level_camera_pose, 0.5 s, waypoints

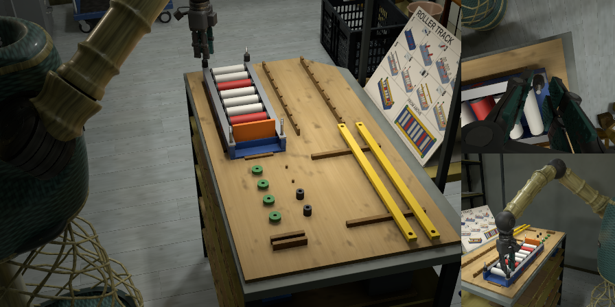R -131 869 1736, 0 100 0, 32 0 95, 25. Base. Camera 989, -3 60 80, 100 5 0
R467717684500600500532500595025 B500500500

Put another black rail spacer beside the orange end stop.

R473704671501600500535500594035
